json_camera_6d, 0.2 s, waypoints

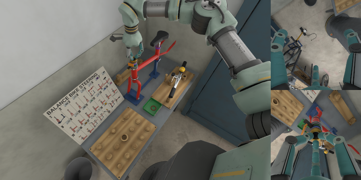R -12 -180 737, 3 56 83, 43 -75 50, 14, tips 0 -15 146, 13 7 147, -13 7 146. L -296 306 169, 3 57 82, 57 -69 45, 142, tips 0 82 147, 71 -41 147, -71 -41 147. Base. Camera 897, -3 -56 -82
{"right": {"position": [-0.012, -0.180, 0.737], "rotation": [-0.901, -0.341, 0.269, 0.433, -0.752, 0.496], "gripper": 0.014, "thumb": [0.000, -0.015, 0.146], "index": [0.013, 0.007, 0.147], "middle": [-0.013, 0.007, 0.146]}, "left": {"position": [-0.296, 0.306, 0.169], "rotation": [-0.824, -0.451, 0.344, 0.566, -0.690, 0.451], "gripper": 0.142, "thumb": [0.000, 0.082, 0.147], "index": [0.071, -0.041, 0.147], "middle": [-0.071, -0.041, 0.147]}, "base": [0.000, 0.000, 0.000]}

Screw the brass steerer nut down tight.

{"right": {"position": [-0.012, -0.179, 0.737], "rotation": [-0.993, 0.109, -0.035, -0.110, -0.818, 0.564], "gripper": 0.014, "thumb": [0.000, -0.015, 0.147], "index": [0.013, 0.008, 0.147], "middle": [-0.013, 0.007, 0.147]}, "left": {"position": [-0.295, 0.306, 0.169], "rotation": [-0.824, -0.452, 0.343, 0.566, -0.689, 0.452], "gripper": 0.142, "thumb": [0.000, 0.082, 0.147], "index": [0.071, -0.041, 0.147], "middle": [-0.071, -0.041, 0.147]}, "base": [0.000, 0.000, 0.000]}
